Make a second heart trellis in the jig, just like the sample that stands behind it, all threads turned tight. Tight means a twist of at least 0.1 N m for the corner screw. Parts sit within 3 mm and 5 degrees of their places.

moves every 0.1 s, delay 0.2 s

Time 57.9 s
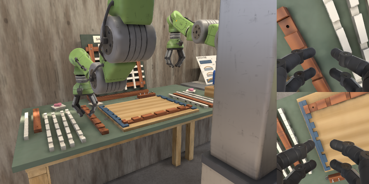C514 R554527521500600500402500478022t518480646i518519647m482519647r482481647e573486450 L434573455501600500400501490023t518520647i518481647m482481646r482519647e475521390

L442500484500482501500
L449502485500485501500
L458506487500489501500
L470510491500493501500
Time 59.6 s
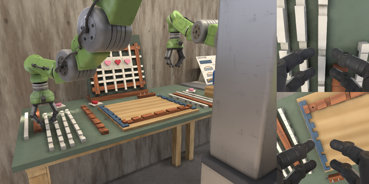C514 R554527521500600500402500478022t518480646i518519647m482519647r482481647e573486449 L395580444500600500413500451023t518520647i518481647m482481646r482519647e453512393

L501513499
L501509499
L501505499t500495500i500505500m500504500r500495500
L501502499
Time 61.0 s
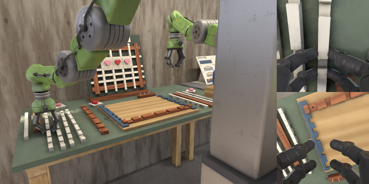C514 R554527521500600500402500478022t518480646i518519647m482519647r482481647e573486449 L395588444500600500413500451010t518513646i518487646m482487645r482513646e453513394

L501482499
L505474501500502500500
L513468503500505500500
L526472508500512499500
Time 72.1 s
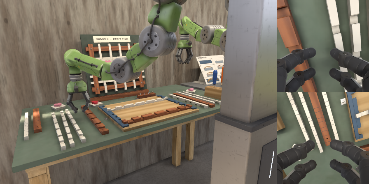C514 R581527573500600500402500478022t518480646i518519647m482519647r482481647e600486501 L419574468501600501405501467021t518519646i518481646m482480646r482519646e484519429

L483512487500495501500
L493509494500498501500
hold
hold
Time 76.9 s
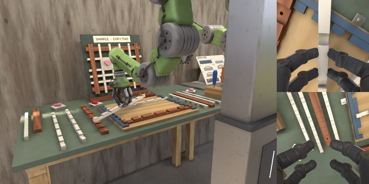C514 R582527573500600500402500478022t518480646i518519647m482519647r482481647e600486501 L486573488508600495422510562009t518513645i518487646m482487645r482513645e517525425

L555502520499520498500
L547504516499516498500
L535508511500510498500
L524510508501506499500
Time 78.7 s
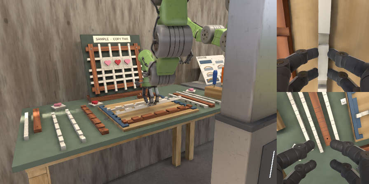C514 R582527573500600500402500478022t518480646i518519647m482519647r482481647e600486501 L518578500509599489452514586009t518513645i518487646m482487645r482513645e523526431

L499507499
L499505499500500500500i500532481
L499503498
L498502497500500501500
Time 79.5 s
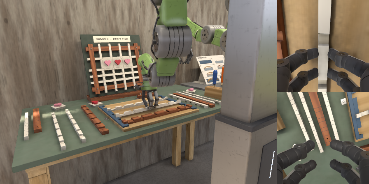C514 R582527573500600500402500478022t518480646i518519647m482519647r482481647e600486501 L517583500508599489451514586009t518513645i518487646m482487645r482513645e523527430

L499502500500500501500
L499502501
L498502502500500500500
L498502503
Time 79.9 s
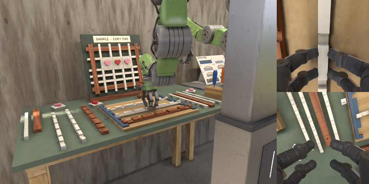C514 R582527573500600500402500478022t518480646i518519647m482519647r482481647e600486501 L517583500506599488452514586009t518513645i518487646m482487645r482513645e523527431

L498503502501500500500
L500502500505500503500
L501502498510500505500
L501503497510500505500
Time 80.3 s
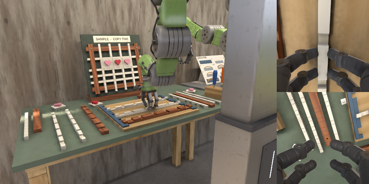C514 R582527573500600500402500478022t518480646i518519647m482519647r482481647e600486501 L516584501507599488452514586009t518513645i518487646m482487645r482512645e523527432

L501502497507500504500
L501502498
hold
hold
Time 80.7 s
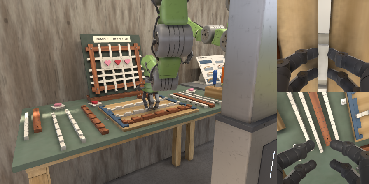C514 R582527573500600500402500478022t518480646i518519647m482519647r482481647e600486501 L517585500500600500451500587009t518513645i518487646m482487645r482513645e525530424

Lt500489495i500518492m500518492r500483492
Lt500501500i500501500m500501500r500499500
L500501499i500499500m500499500r500501500
L500500499t500501500i500499500m500499500r500501500
Lt500501500i500498500m500499500r500501500
L500497498t500502500i500498500m500498500r500502500
L500488498t500503500
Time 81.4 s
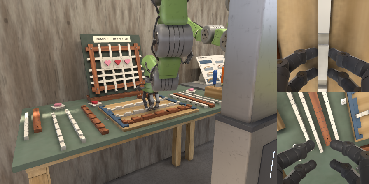C514 R582527573500600500402500478022t518480646i518519647m482519647r482481647e600486501 L517585500500600499451500587014t519515645i518485646m482485646r482515646e525530424

L498479498t500501500m500499500
L486475496501497500500i500499500m500499500r500501500
L470477494500492500500t500500501i500498500m500498500r500502500
L453485491500487500500t500501501
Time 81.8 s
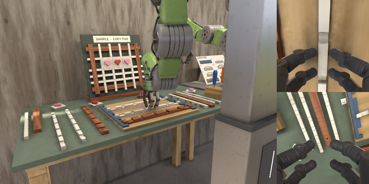C514 R582527573500600500402500478022t518480646i518519647m482519647r482481647e600486501 L517581500500600500451500587018t519517645i518483646m482483646r482517646e525529424

L443493489500483500500t500502501r500502501
L438498486499479500500m500499501
L437499484499477501500
L438499480500476501500t500501500i500499500
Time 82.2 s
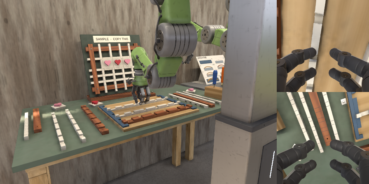C514 R582527573500600500402500478022t518480646i518519647m482519647r482481647e600486501 L500574497500600500437500578020t519518646i518482646m482482646r482518646e521528424

L439499478500474501500
L439500475500473501500
L440500474500472501500
L440500473500472501500
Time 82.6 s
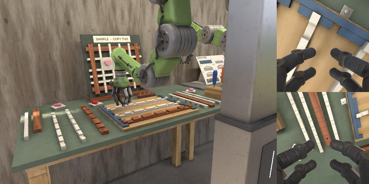C514 R582527573500600500402500478022t518480646i518519647m482519647r482481647e600486501 L471574489501600500412501548022t519519646i518481646m482481647r482519647e512527426

L440499472499472501500
L441499471499473501500
L442499470500473501500
L442499470500474501500
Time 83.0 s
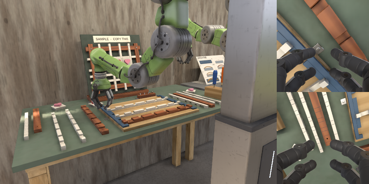C514 R582527573500600500402500478022t518480646i518519647m482519647r482481647e600486501 L447574478501600500401501511023t519519646i518481646m482481647r482519647e501525427

L443499470500475501500
L444500471500477501500
L445501471500479501500
L452502475500483501500
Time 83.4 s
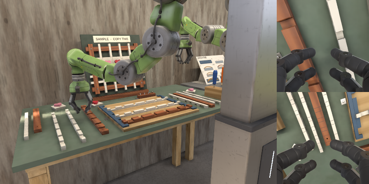C514 R581527573500600500402500478022t518480646i518519647m482519647r482481647e600486501 L423574466501600500403501475023t519519646i518481646m482481647r482519647e486521427

L460505479500487501500
L472510485500492502500
L483512491500496502500
L493508496500498501500
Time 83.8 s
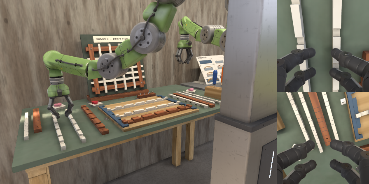C514 R581527573500600500402500478022t518480646i518519647m482519647r482481647e600486501 L403576456501600500411501454023t519519646i518481646m482481647r482519647e474514427

hold
L501499500
hold
L502501500
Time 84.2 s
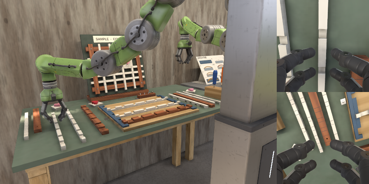C514 R581527573500600500402500478022t518480646i518519647m482519647r482481647e600486501 L400579454501600500413501451023t519519646i518481646m482481647r482519647e472513426

L502508499
L503515499500500501500
L502517499
L502515499
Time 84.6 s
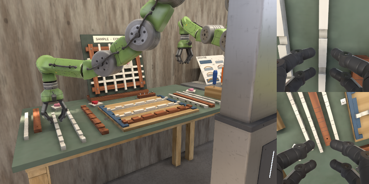C514 R581527573500600500402500478022t518480646i518519647m482519647r482481647e600486501 L400581455500600500413500451023t519519646i518481646m482481647r482519647e472514426

L501510499
L501507499t500498500i500502500m500503500r500497500
L501504499t500496500i500504500m500506500r500495500
Lt500496500r500495500
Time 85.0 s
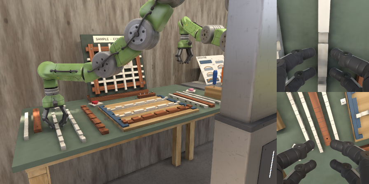C514 R581527573500600500402500478022t518480646i518519647m482519647r482481647e600486501 L401587454500600500413500451023t519519646i518481646m482481647r482519647e472515426

Lt500496501i500504501m500505500r500495500
Lt500496500i500504500m500501499r500496499
Lt500498500i500502500m500502499r500498499
Lt500492496i500512495m500515494r500486494
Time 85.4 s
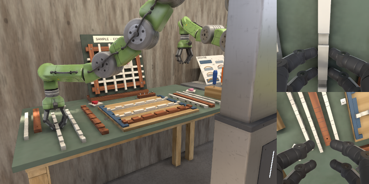C514 R581527573500600500402500478022t518480646i518519647m482519647r482481647e600486501 L401588454500600500413500451015t519515647i518484646m482485647r482515647e472515426

Lt500484492i500523488m500527487r500476488
Lt500483491i500526486m500529485r500473486
Li500523489m500526487r500475488
Lt500485493
L502498500i500523489m500526487
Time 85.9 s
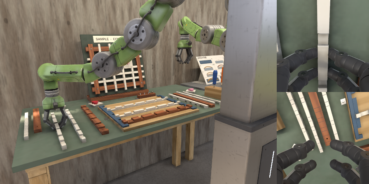C514 R581527573500600500402500478022t518480646i518519647m482519647r482481647e600486501 L401588454500600500413500451010t519513646i518487646m482487646r482513646e472515426

Lt500484492i500524488r500474487
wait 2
L502497499
L502494499
L502486499
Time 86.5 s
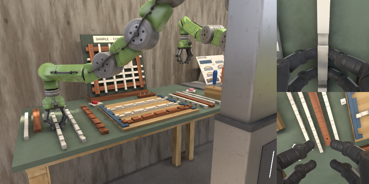C514 R581527573500600500402500478022t518480646i518519647m482519647r482481647e600486501 L401588454500600500413500451010t519513646i518487646m482487646r482513646e473515426

L503477500500501500500
L512469505500503500500
L524468510500506500500
L540477518500511499500
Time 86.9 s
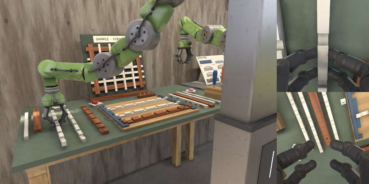C514 R581527573500600500402500478022t518480646i518519647m482519647r482481647e600486501 L401583454499600500413500452010t519513646i518487646m482487646r482513646e474515426

L553488525500516498500
L561496528500520497500
L562499529500523497500
L562500529500525497500
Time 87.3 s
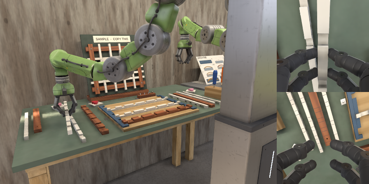C514 R581527573500600500402500478022t518480646i518519647m482519647r482481647e600486501 L415574461500600501407500464010t519513646i518487646m482487646r482513646e484520426

L562500528500527497500
L563501528500528496500
L564501527500528496500
L564500525500528496500m500527486
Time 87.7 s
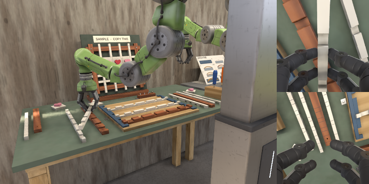C514 R581527573500600500402500478022t518480646i518519647m482519647r482481647e600486501 L440574473502600500400502498010t519513646i518487646m482487646r482513646e499525426

L564500523500529496500
L565501521499529496500
L566501518499528496500
L567501514499527497500
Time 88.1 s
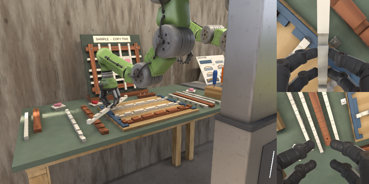C514 R582527573500600500402500478022t518480646i518519647m482519647r482481647e600486501 L466574484506600498407507537010t519513646i518487646m482487646r482513646e510526426

L567500511499526497500
L567500506499523497500
L566501502499521497500
L559503499499518498500
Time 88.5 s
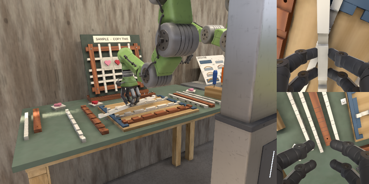C514 R582527573500600500402500478022t518480646i518519647m482519647r482481647e600486501 L496574490508599492431511571010t519513646i518487646m482487646r482513646e520526424

L550506498499514498500
L537509498499509498500
L525511498500505498500
L512508499500502499500
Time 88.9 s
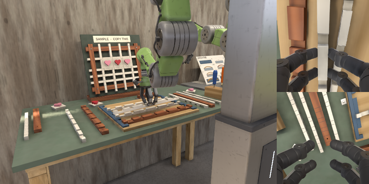C514 R582527573500600500402500478022t518480646i518519647m482519647r482481647e600486501 L519576490507599489449513585010t519513646i518487646m482487646r482513646e525527422

L504503499
hold
hold
hold
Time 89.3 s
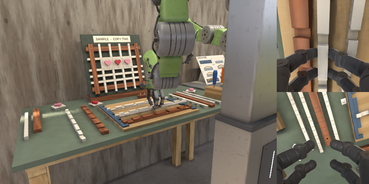C514 R582527573500600500402500478022t518480646i518519647m482519647r482481647e600486501 L524578490508599488452514586010t519513646i518487646m482487646r482513646e525528421

hold
L499500499
hold
L499500499
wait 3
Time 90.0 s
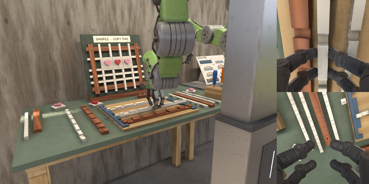C514 R582527573500600500402500478022t518480646i518519647m482519647r482481647e600486501 L523579490508599488452514586010t519513646i518487646m482487646r482513646e525528421

L499501499501501499500
L499503499
L498504499
L499504499501500499500
L499505499
L499505499
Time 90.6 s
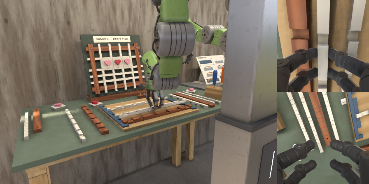C514 R582527573500600500402500478022t518480646i518519647m482519647r482481647e600486501 L523580490509599489453514587010t519513646i518487646m482487646r482513646e525529421

L500504498
L499503498
L498502498500500501500
L497501498
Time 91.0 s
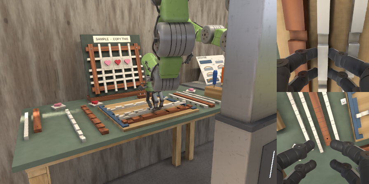C514 R582527573500600500402500478022t518480646i518519647m482519647r482481647e600486501 L523582490510599490453514587010t519513646i518487646m482487646r482513646e525529420

L498502498500501501500
L499502498499501502500
L499502499
hold
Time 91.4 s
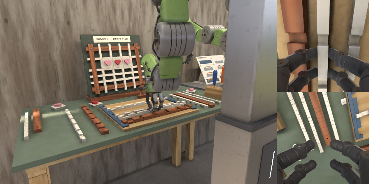C514 R582527573500600500402500478022t518480646i518519647m482519647r482481647e600486501 L522583490509599489453514587010t519512646i518487646m482487646r482513646e525530420

L498502501
L498502502
L498502502
L498500502501500500500
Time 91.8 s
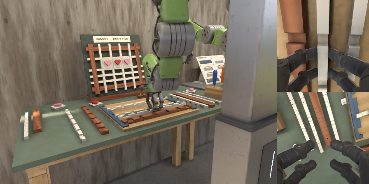C514 R582527573500600500402500478022t518480646i518519647m482519647r482481647e600486501 L522584491507599488453514587010t519512645i518486646m482487646r482513646e525530422

L499501500505500503500
L500502498509500505500
L501503497510500505500
L501504497507500504500
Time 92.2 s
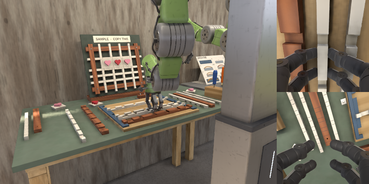C514 R582527573500600500402500478022t518480646i518519647m482519647r482481647e600486501 L522584491506599490453512587010t519512645i518486646m482487646r482513646e525530421

L501502498504500502500i500525488m500529485r500474487
hold
hold
Lt500488495i500519492m500522490r500479491
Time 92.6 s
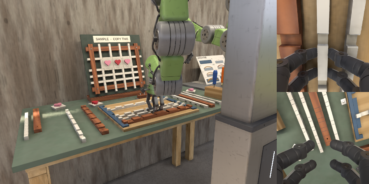C514 R582527573500600500402500478022t518480646i518519647m482519647r482481647e600486502 L522585491501600501452500588010t519512645i518486646m482487646r482513646e526532414

Lt500496498i500507497m500508497r500493497
Lt500501500i500499500m500499500r500501500
Lt500501500i500499500m500499500r500501500
Lt500502500i500498500m500498500r500501500
L501501498t500502500i500498500m500498500r500502500
Lt500504500i500496500m500496500r500504500
Lt500502500i500495500
Lm500495500r500502500
